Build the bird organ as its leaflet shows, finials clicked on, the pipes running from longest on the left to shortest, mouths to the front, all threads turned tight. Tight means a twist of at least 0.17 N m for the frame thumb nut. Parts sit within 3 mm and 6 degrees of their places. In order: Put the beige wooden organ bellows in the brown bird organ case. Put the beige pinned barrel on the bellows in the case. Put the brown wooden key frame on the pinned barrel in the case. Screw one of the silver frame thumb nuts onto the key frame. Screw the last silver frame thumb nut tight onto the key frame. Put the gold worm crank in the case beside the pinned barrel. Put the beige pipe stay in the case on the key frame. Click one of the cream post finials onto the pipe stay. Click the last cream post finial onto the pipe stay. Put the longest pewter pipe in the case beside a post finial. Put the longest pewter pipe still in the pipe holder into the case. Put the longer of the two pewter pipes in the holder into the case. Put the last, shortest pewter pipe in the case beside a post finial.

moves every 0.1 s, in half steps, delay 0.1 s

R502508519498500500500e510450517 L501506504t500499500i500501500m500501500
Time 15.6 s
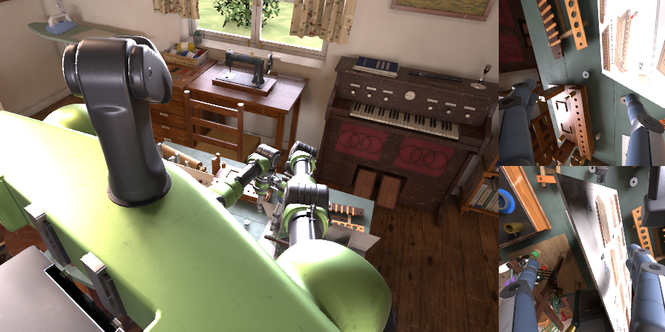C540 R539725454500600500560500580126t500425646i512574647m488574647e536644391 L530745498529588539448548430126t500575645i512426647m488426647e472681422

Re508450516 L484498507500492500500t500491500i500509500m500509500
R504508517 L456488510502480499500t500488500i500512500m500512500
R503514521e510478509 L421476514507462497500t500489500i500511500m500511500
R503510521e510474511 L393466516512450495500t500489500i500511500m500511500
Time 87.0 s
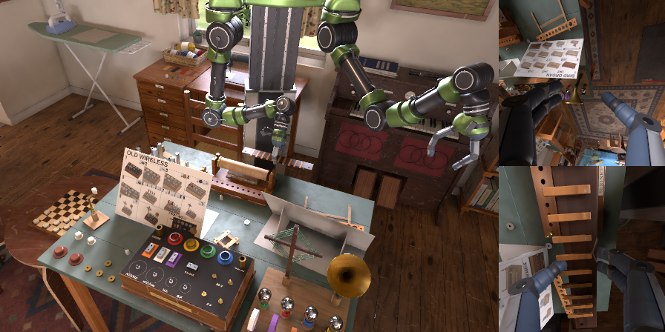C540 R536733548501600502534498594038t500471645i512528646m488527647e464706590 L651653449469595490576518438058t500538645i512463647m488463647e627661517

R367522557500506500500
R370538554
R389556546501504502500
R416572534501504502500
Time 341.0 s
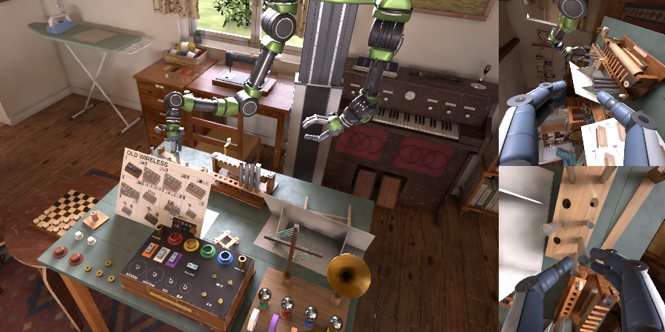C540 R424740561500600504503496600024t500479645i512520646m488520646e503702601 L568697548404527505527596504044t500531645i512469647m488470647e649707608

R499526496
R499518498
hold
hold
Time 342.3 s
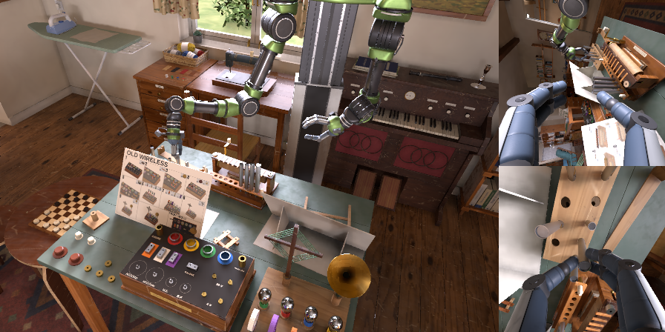C540 R424744561500600504503496600010t500487646i512513646m488515647e504702602 L568697548404527505527596504044t500531645i512469647m488470647e649707608

Ri500495500
Rt500502500i500500499m500499500
Rt500505498i500499499m500496499
Rt500508496i500497498m500493498
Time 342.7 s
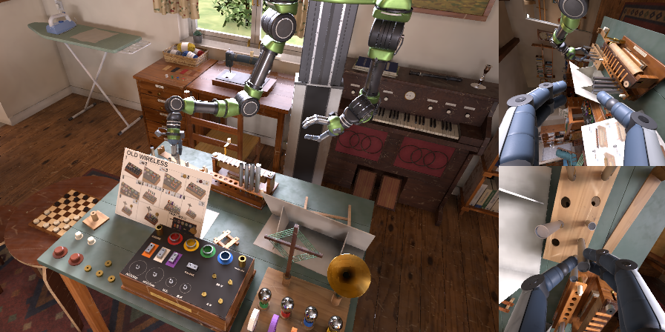C540 R424744561500600504503496600010t500485646i512511646m488515647e504702602 L568697548404527505527596504044t500531645i512469647m488470647e649707608

R500498498t500507497
R500478498i500496499
R500454498
R501436496m500493498
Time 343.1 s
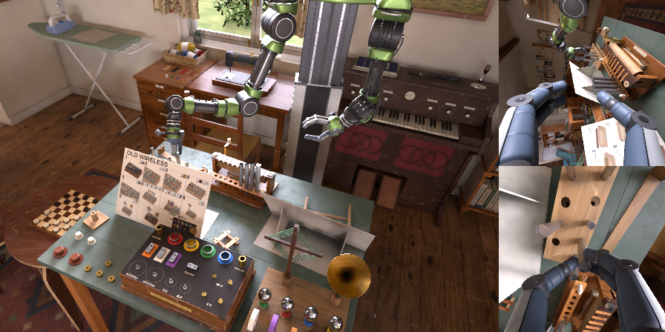C540 R424742561500600504503496600007t500487645i512510646m488514646e504702602 L568697548404527505527596504044t500531645i512469647m488470647e649707608

R501426496
R508414492496500509500t500507498
R518402484490500518500t500508497i500495498m500492497
R545398467483500527500m500491497
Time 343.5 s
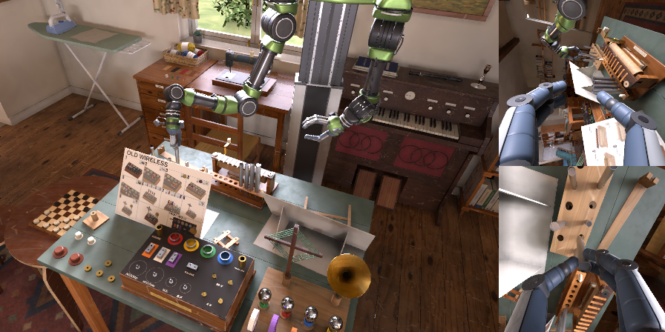C540 R425729561497600503503497600007t500487645i512510646m488514647e502701601 L568697548404527505527596504044t500531645i512469647m488470647e649707608

R568398448480500530500
R593412436479500528500
R609428429478500522500
R621448430478500513500
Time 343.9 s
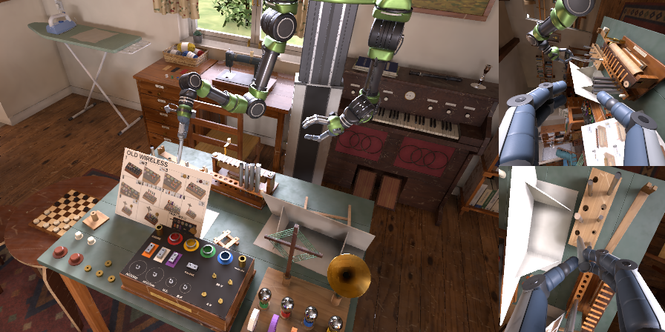C540 R436712552480598492502509600007t500488645i512510646m488514647e511704602 L568697548404527505527596504044t500531645i512469647m488470647e649707608

R627462433482500506500
R633476441486500497500
R638488448494500490500
R641504459502500484500
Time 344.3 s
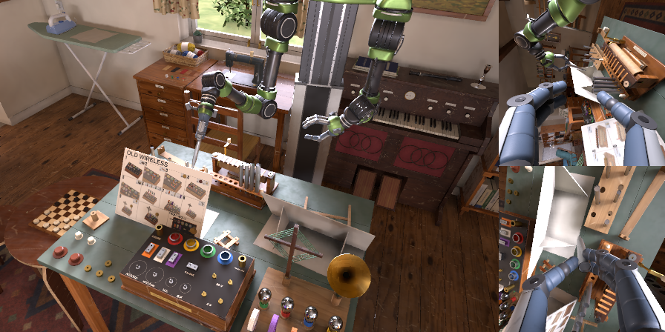C540 R458704541476595482502519598007t500488645i512509646m488514647e524707606 L568697548404527505527596504044t500531645i512469647m488470647e649707608

R641520470511500478500
R634544480521500474500
R622566488529500472500
R592584493533500475500
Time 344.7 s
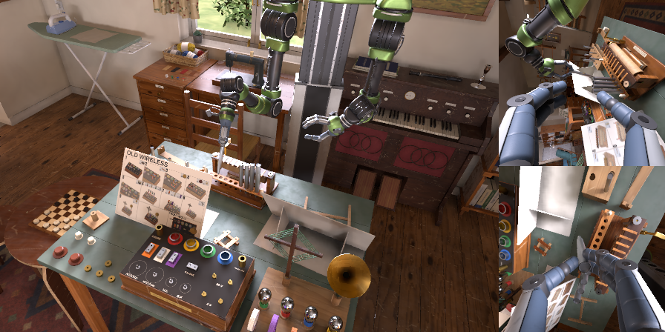C540 R483708537488599489504511599007t500488645i512509646m488514647e531708610 L569697548404527505527596504044t500531645i512469647m488470647e649707608

R559590495530500478500
R530580497522500487500
R511560496512500493500
R503536497
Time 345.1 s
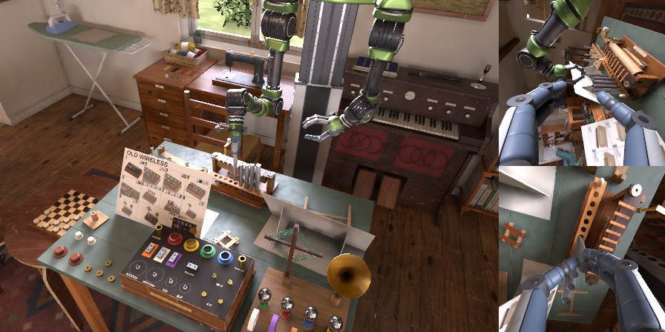C540 R493722537499600505505495600007t500488645i512509646m488514647e533708611 L568697548404527505527596504044t500531645i512469647m488470647e649707608

hold
hold
hold
hold
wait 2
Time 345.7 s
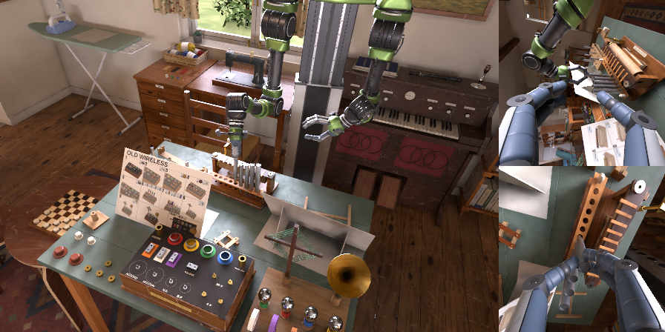C540 R493725537500600506504494600007t500488645i512509646m488514647e533708612 L568697548404527505527596504044t500531645i512469647m488470647e649707608

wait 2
R499510498503502497500
R499520498503504495500
R497530495
R499536496
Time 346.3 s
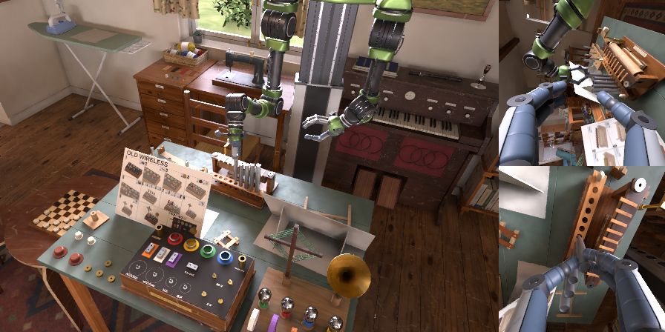C540 R493726537501600508506492600007t500488645i512509646m488514647e533708611 L568697548404527505527596504044t500531645i512469647m488470647e649707608

R499536498
R500530498
R500520498
Rt500507497m500490496
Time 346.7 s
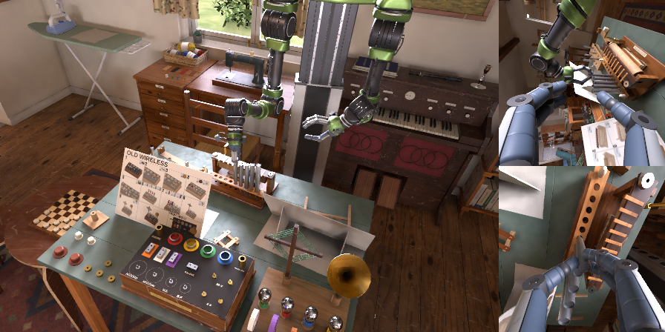C540 R493731537502600508506492600007t500488645i512509646m488514647e534708613 L568697548404527505527596504044t500531645i512469647m488470647e649707608

hold
hold
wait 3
R499506496500496500500
R499510496500494500500
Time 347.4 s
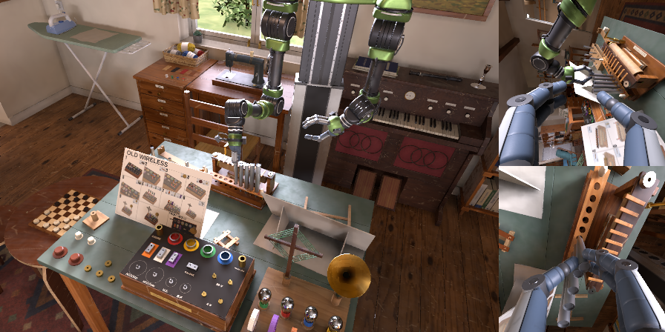C540 R493732537502600508506492600007t500487645i512509646m488514646e534708613 L568697548404527505527596504044t500531645i512469647m488470647e649707608

R499516496500494500500
R499520498
R499522498
R499520498
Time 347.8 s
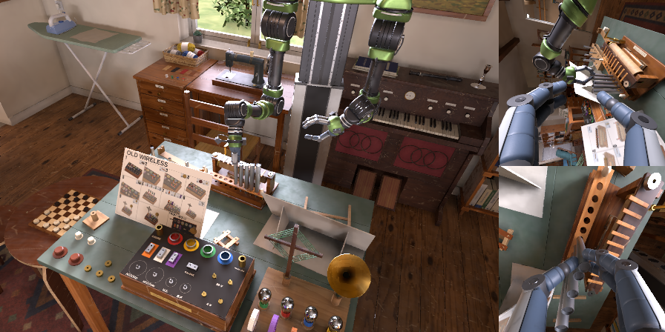C540 R493734537502600508503492600007t500487645i512509646m488514646e535708614 L568697548404527505527596504044t500531645i512469647m488470647e649707608

R499520498
R499518498
R499518496
R501516496
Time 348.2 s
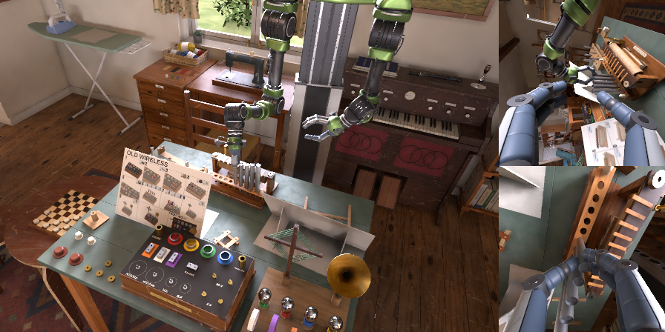C540 R493737537502600508503492600007t500487645i512509646m488514646e535708614 L568697548404527505527596504044t500531645i512469647m488470647e649707608

R501516496
R500514498
hold
R499508498
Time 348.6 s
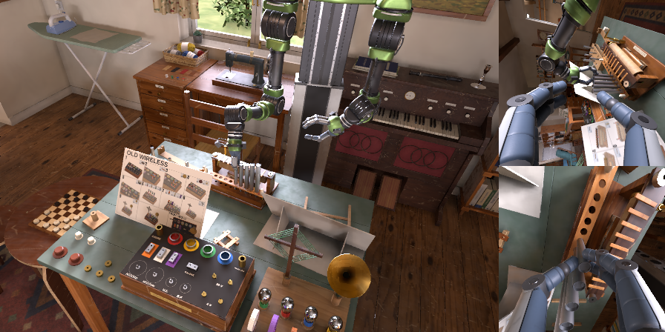C540 R493739537502600508503492600007t500487645i512509646m488514646e535708615 L568697548404527505527596504044t500531645i512469647m488470647e649707608

hold
hold
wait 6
Rt500504499i500498499m500495498
Rt500501500i500499500m500499500
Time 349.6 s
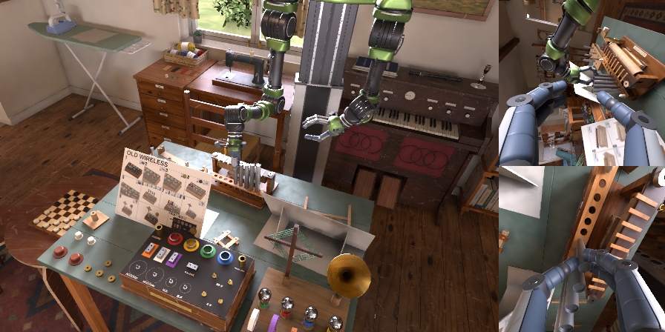C540 R493739537502600508503492600007t500487645i512509646m488514646e535708615 L568697548404527505527596504044t500531645i512469647m488470647e649707608

Rt500498500i500502500m500502500
Rt500497500i500503500m500503500
Rt500496500i500504500m500504500
Rt500495500i500508500m500505500
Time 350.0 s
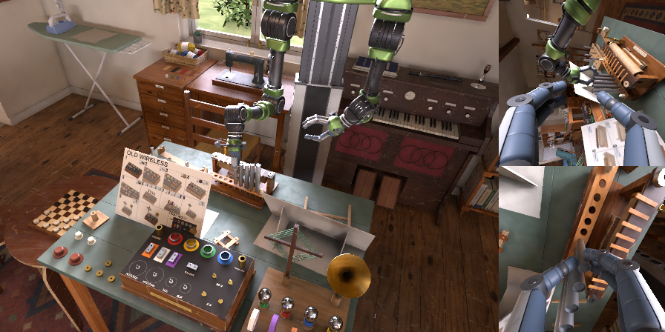C540 R493739537502600508503492600012t500485645i512512646m488516647e535708615 L568697548404527505527596504044t500531645i512469647m488470647e649707608

Rm500503500
Rt500497500i500505501
Ri500503501
hold
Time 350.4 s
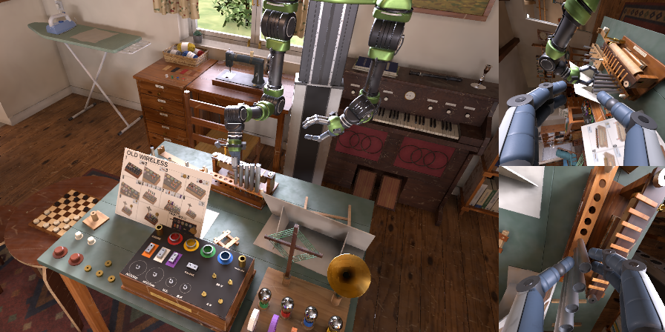C540 R493739537502600508503492600022t500480645i512519646m488520647e535708615 L568697548404527505527596504044t500531645i512469647m488470647e649707608

Rt500499500
hold
R499494498
R499470498
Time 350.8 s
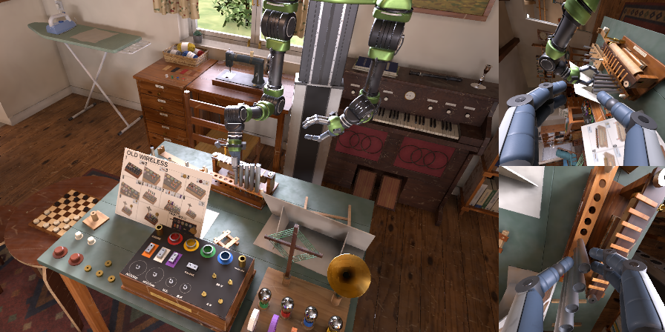C540 R493739537502600508503492600023t500479645i512519647m488520647e535708615 L568697548404527505527596504044t500531645i512469647m488470647e649707608

R488446499
R465430502
R433432507
R399444511500500500500
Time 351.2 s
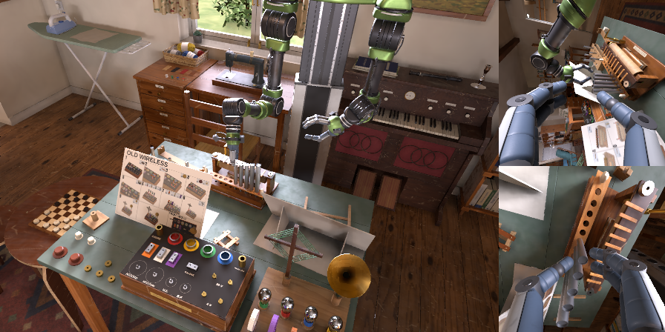C540 R490729538502600507503493600023t500479645i512519647m488520647e533708612 L569697548404527505527596504044t500531645i512469647m488470647e649707608

R373460515500500502500
R360474518
R356486519
R355494521500500502500
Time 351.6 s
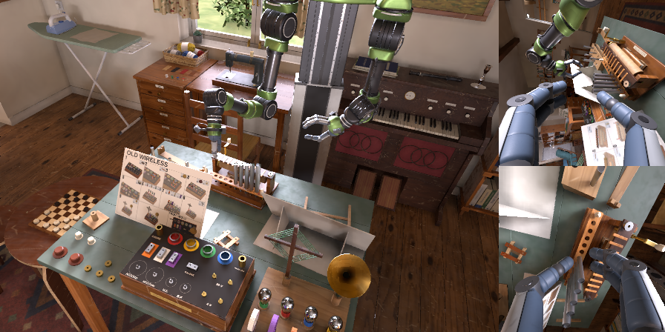C540 R469722540501600507503493600023t500479645i512519647m488520647e524707603 L568697548404527505527596504044t500531645i512469647m488470647e649707608

R355502521
R355508521498500501500
R356514519
R356522519
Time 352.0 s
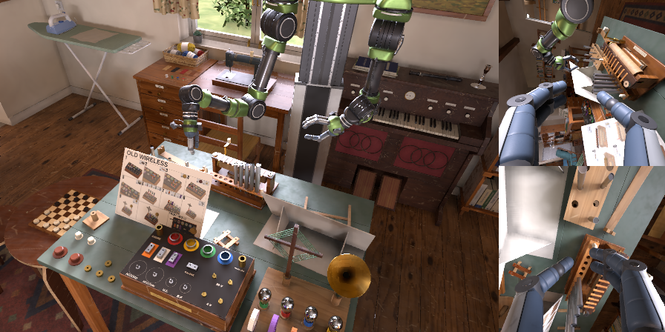C540 R444722544501600506503494600023t500479645i512519647m488520647e510703597 L568697548404527505527596504044t500531645i512469647m488470647e649707608

R360532518
R364544519497500503500
R381556515
R407568511
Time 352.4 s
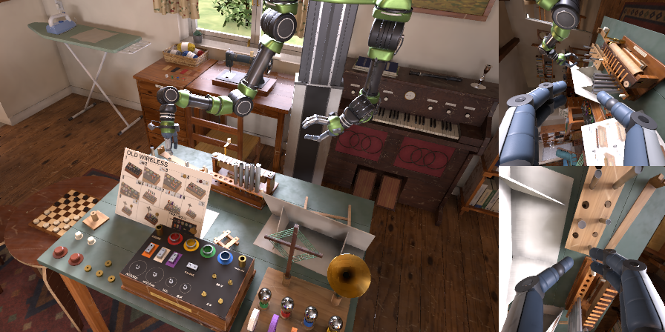C540 R420727548501600505502495600023t500479645i512519647m488520647e495697594 L568697548404527505527596504044t500531645i512469647m488470647e649707608

R441568507
R471560501
R488540497
R499522496
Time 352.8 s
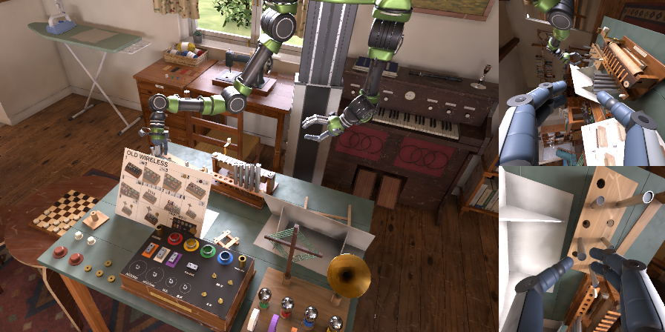C540 R410738550500600505503495600023t500479645i512519647m488520647e488693593 L568697548404527505527596504044t500531645i512469647m488470647e649707608

hold
R500506498
R499504498
hold
hold
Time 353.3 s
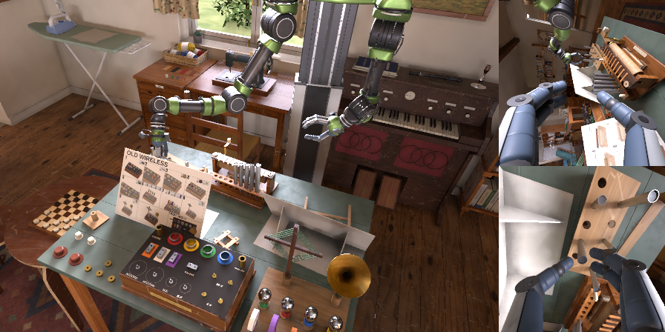C540 R410739550500600504503496600023t500479645i512519647m488520647e489693594 L568697548404527505527596504044t500531645i512469647m488470647e649707608

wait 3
R499502496
hold
hold
R505512495
R512524495
R512534495
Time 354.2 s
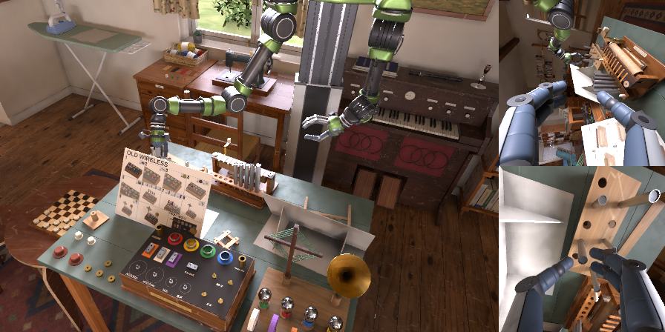C540 R411741550500600504503496600023t500479645i512520647m488520647e489694594 L568697548404527505527596504044t500531645i512469647m488470647e649707608

R507536496
R503532497
R500528498
hold
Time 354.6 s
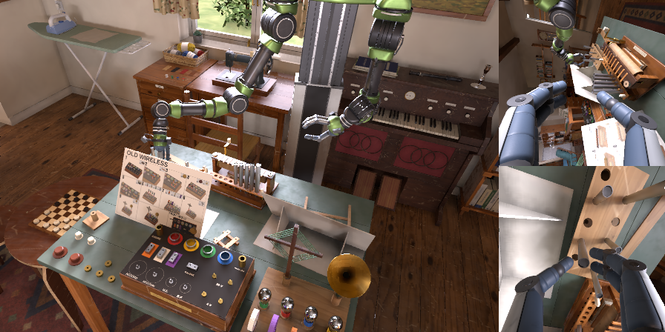C540 R412745549500600505503496600023t500479645i512519647m488520647e490694594 L568697548404527505527596504044t500531645i512469647m488470647e649707608

R499510498
hold
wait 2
Rt500505500i500495500m500495500
hold
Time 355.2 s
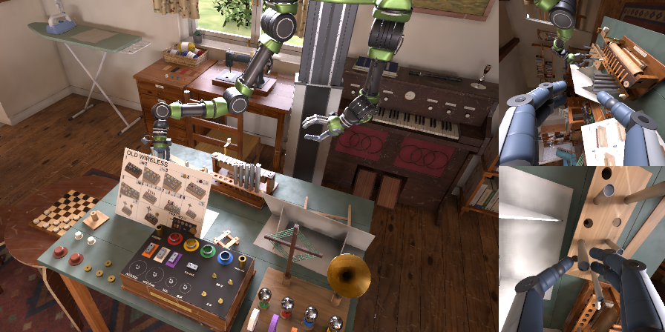C540 R412747549500600504503496600023t500479645i512519647m488520647e490695594 L568697548404527505527596504044t500531645i512469647m488470647e649707608

Rt500505500i500494500m500495500
Rt500505500i500494500m500495500
Rt500505500i500494500m500495500
Rt500505500i500494500m500495500
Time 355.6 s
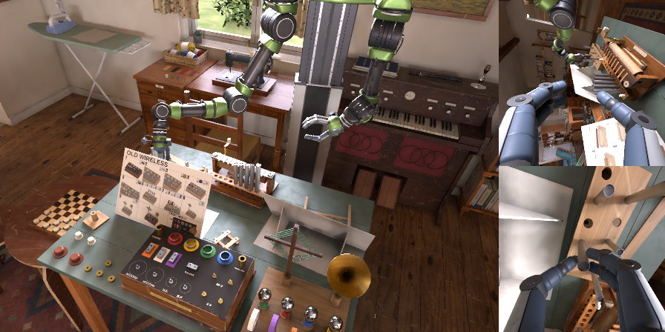C540 R412747549500600504503496600012t500485645i512513647m488514647e490695594 L568697548404527505527596504044t500531645i512469647m488470647e649707608

Rt500499500i500494500m500500499
Rt500504498i500497498m500496498
Rt500508496i500496497m500494497
Rm500494498
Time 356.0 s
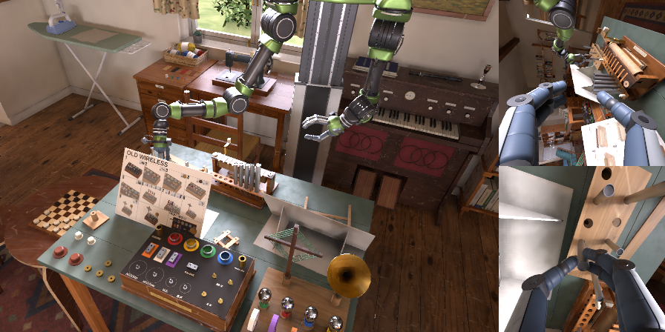C540 R412746549500600504503496600008t500485646i512509647m488513647e490695594 L568697548404527505527596504044t500531645i512469647m488470647e649707608

R499490496
R499466496t500506498
R499442496
R500428498
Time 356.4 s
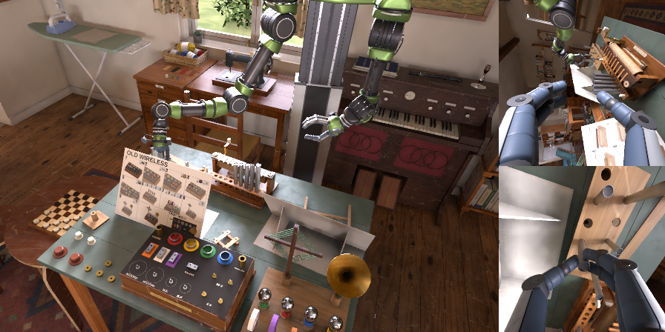C540 R412745549500600504503496600006t500487645i512509646m488513646e490694594 L568697548404527505527596504044t500531645i512469647m488470647e649707608

R512418495
R529408490
R558408481
R593418473502500499500t500508497i500495498m500493497
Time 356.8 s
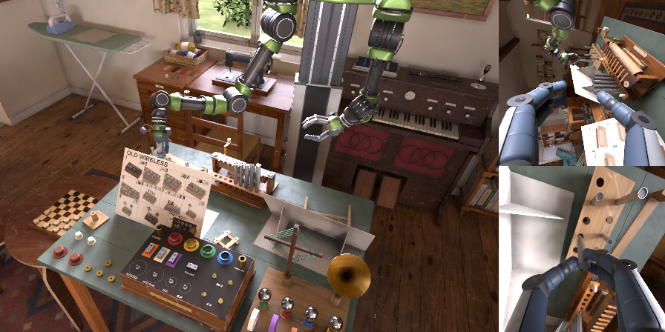C540 R413731549499600504503496600006t500487645i512509646m488513647e490694593 L568697548404527505527596504044t500531645i512469647m488470647e649707608

R623434467t500509497m500492497
R639448467502502499500i500494498m500491497
R649462469
R652476472
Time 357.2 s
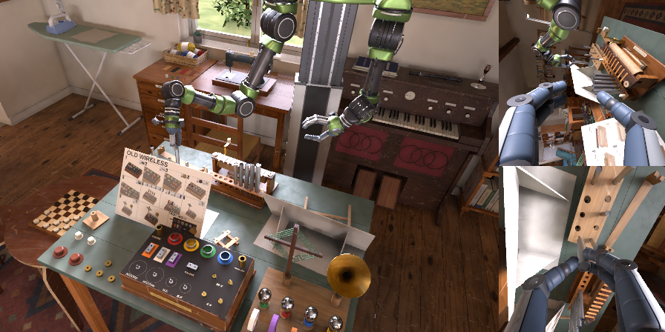C540 R432718545499600505503495600006t500488645i512509646m488513647e499699593 L568697548404527505527596504044t500531645i512469647m488470647e649707608

R653488477 L500504498
R655496481502500499500
R656508485
R655522489502502499500
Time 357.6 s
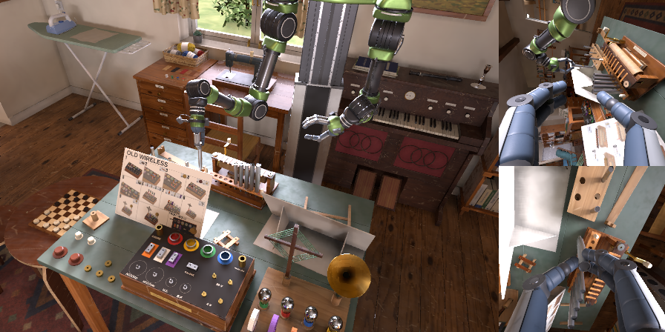C540 R458714541499600505504495600005t500488645i512509646m488513647e514704597 L568697548404527505527596504044t500531645i512469647m488470647e649707608

R639540494
R612556496
R577564498
R540560497
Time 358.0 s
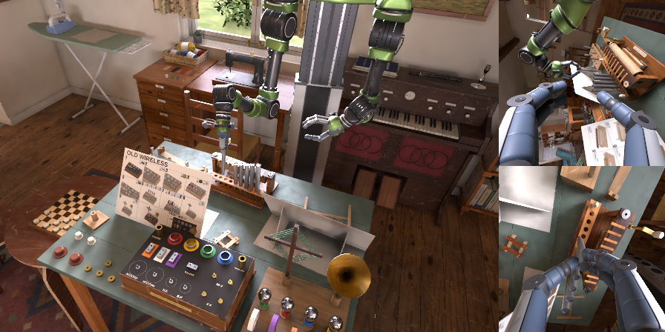C540 R482719540499600507504494600005t500488645i512509646m488513647e529707606 L569697548404527505527596504044t500531645i512469647m488470647e649707608

R515546497
hold
hold
hold
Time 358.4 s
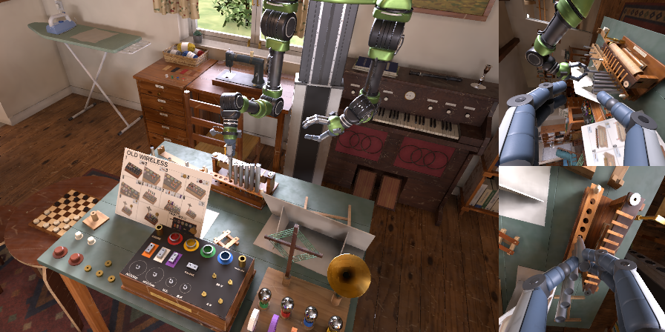C540 R487727540500600507504493600005t500488645i512509646m488513647e533708612 L568697548404527505527596504044t500531645i512469647m488470647e649707608

R499504498
hold
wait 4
R499506496502494499500
R499512496503488497500
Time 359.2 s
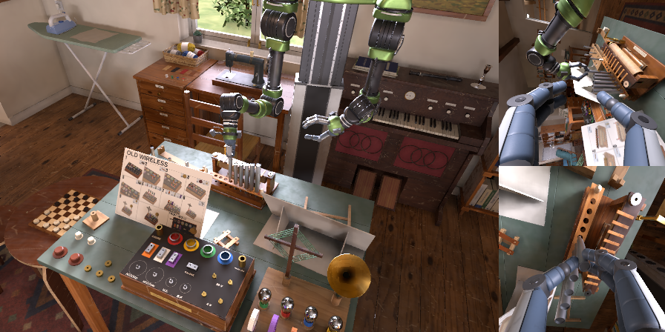C540 R487727540500600506504494600005t500488645i512509646m488513647e533708612 L568697548404527505527596504044t500531645i512469647m488470647e649707608

R499524496503488495500
R500536498501492496500
R500540498
R500538498
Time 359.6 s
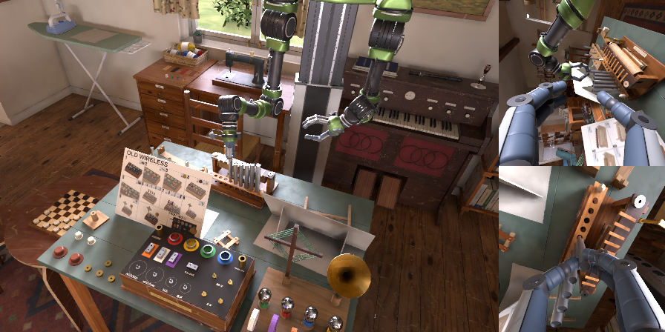C540 R487730540502600508498492600005t500488645i512509646m488513647e533708611 L568697548404527505527596504044t500531645i512469647m488470647e649707608

Rt500506498i500498499m500493497
R500516498
hold
hold
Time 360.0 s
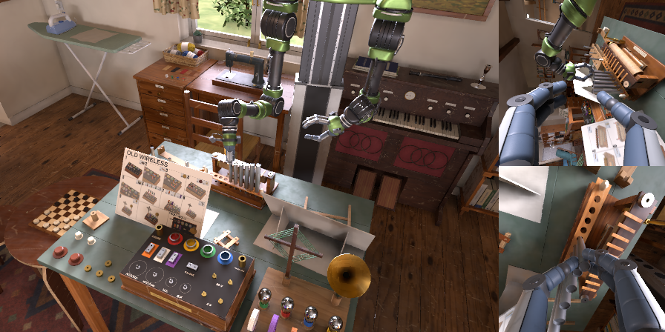C540 R487734540502600508498492600006t500488645i512509646m488513647e534708613 L568697548404527505527596504044t500531645i512469647m488470647e649707608

hold
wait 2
R499504496500498500500
R499508496499496498500
R499514498
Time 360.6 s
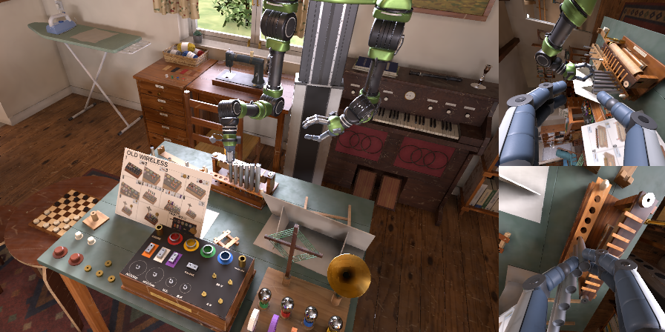C540 R487735540502600507497493600006t500488645i512509646m488513647e534708613 L568697548404527505527596504044t500531645i512469647m488470647e649707608

R499518498
R499520498
R499520498
R499518498
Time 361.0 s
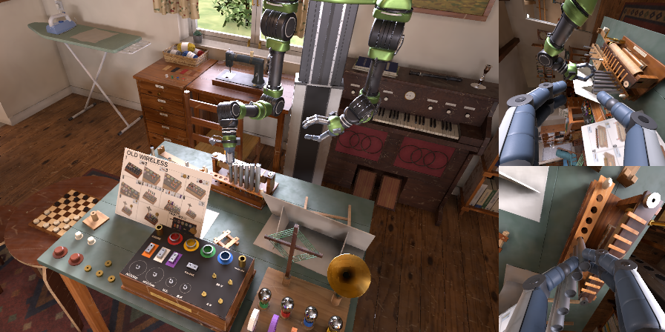C540 R487737540503600507496493600006t500488645i512509646m488513647e534708614 L568697548404527505527596504044t500531645i512469647m488470647e649707608

R500518498
R501518496
R501518496
R499516496
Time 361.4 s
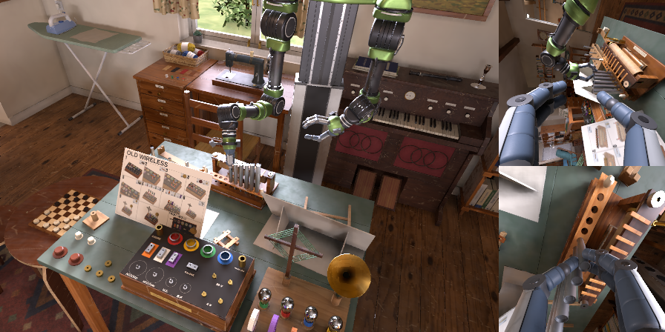C540 R487739540503600507496493600006t500488645i512509646m488513647e535708614 L568697548404527505527596504044t500531645i512469647m488470647e649707608

R499514498
hold
hold
hold
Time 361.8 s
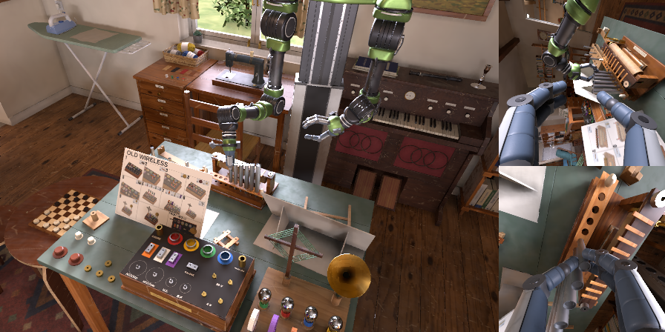C540 R487741540502600507496493600006t500488645i512509646m488513647e535708615 L568697548404527505527596504044t500531645i512469647m488470647e649707608

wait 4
R500506498
hold
hold
hold
Rt500504498i500499500m500494498
Rt500502500m500498500
Rt500499500i500501500m500501500
Rt500498500i500502500m500502500
Rt500497500i500504500m500503500
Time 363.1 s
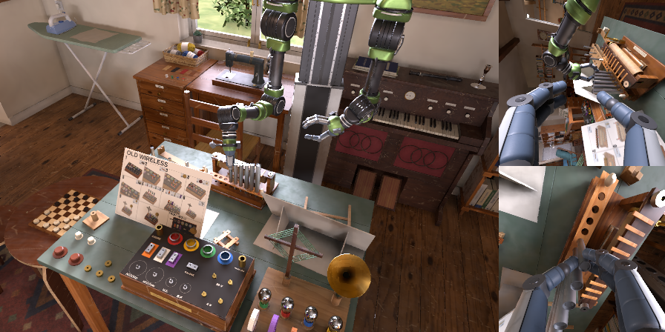C540 R488741540502600507496493600007t500487645i512510646m488514647e535708615 L568697548404527505527596504044t500531645i512469647m488470647e649707608

Rt500496500i500505500m500504500
Rt500494500i500508500m500506500
Rm500503499
hold
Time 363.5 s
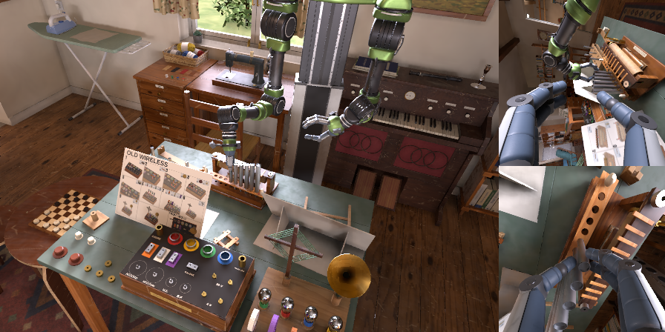C540 R488741540502600507496493600017t500482645i512515646m488518647e535708615 L568697548404527505527596504044t500531645i512469647m488470647e649707608

Rt500499500
hold
hold
R499500496
R499480496
